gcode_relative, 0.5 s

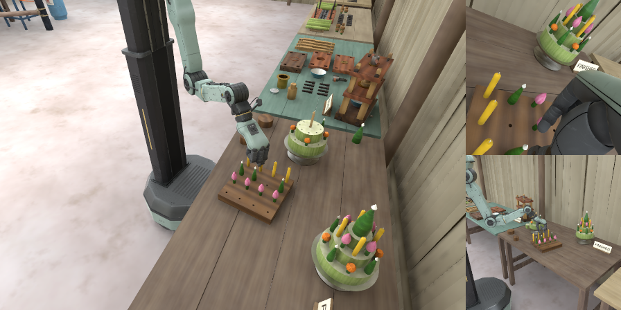R 596 -267 149, 0 0 -100, 86 -50 0, 11, tips 19 35 149, 21 78 151, 8 53 89, -13 48 80. Base. Camera 864 -995 847, -34 67 -66, 88 47 2

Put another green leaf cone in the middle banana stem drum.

G91 G1 X0.1 Y0.6 Z-17.2 A0.0 B0.0 C0.0 S11.2
